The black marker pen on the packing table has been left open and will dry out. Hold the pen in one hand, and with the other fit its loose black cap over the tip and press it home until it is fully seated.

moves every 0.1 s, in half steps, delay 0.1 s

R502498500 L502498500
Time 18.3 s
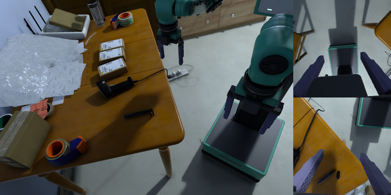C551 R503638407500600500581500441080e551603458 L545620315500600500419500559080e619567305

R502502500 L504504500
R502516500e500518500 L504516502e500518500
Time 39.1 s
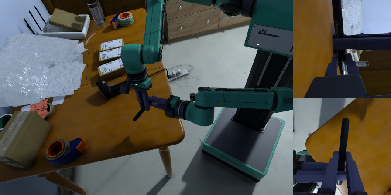C551 R472653358500598483416509553014e505569432 L475653369418524553486404523017e597621338

hold
L502498494
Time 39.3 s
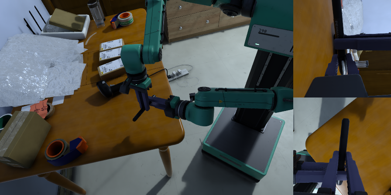C551 R472653358500598483416509553014e505569432 L475653369418524553486404523017e597621338

L506498498
L508498504
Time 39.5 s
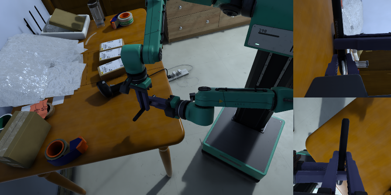C551 R473653359500599483416509553014e505569432 L475653369418524552486404523017e597621338

L508498506
hold
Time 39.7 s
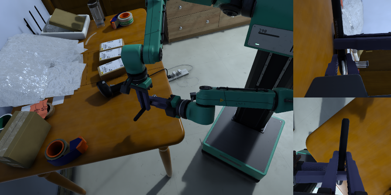C551 R473653359501599484416509553014e505569432 L476653369418524552486404523017e598622337

hold
L504498502
hold
L504496502500500502521
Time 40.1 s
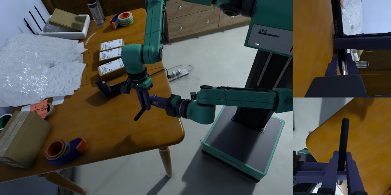C551 R473653359501599484416509553014e505569432 L476653369418524551486404523017e598622336

hold
hold
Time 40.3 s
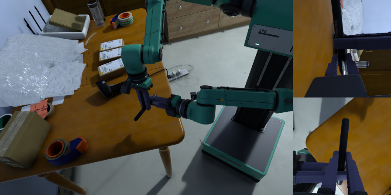C551 R473653359501599484416509553014e505569432 L476653369418524552486404523017e598622337

hold
L506498498
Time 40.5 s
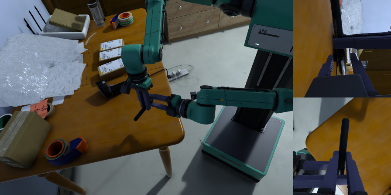C551 R473653359501599484416509553014e505569432 L476653370418524552487403522038e598622337

L514496493
L525492487
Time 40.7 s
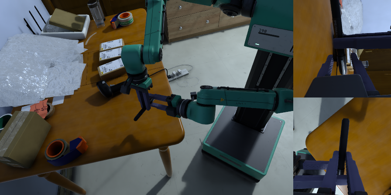C551 R473653359501599484416509553014e505569432 L476653369418524552487404523038e599622336

L541484478
R502498502500502500500 L555480472500500500500e549500438
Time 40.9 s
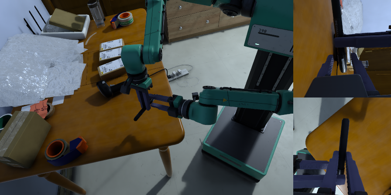C551 R473653359501599484416509553014e505569432 L478653368418524551486404523038e601623333

R498502504500506500500 L566476463
R492508510502510500500 L572472459
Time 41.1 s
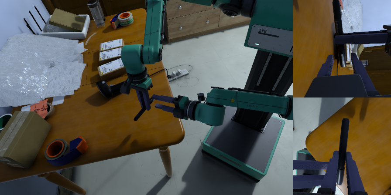C551 R473653359501599484416509553014e505569432 L483651365417524551486404523038e607623326

R487514517504518500500 L566470461
R483518519504526500500 L557474467
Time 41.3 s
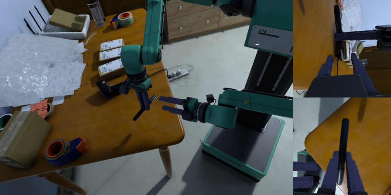C551 R472654360501599485418509556014e505570432 L491648360417524551486404523038e614623319

R479522523506530500500 L543480478
R479526525508534498500 L529486487
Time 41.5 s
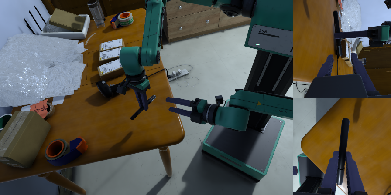C551 R470657362500599486424509564014e505570432 L497646356417524551486404523038e620622315

R479528523506536498500 L516492493
R479530523506534500500
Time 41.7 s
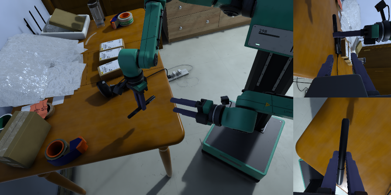C551 R468660365499599489433508574014e504570430 L500644354417524551486404523038e624622313

R481532523506534500500e497498474
R485534521506536500500e495502468
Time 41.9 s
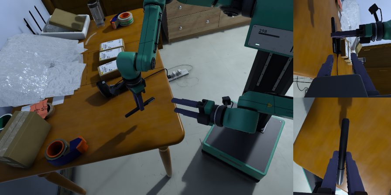C551 R465663367499600492443506582014e504571429 L501644353417524551486404523038e624622313

R487534517506534500500
R489536515508534500500
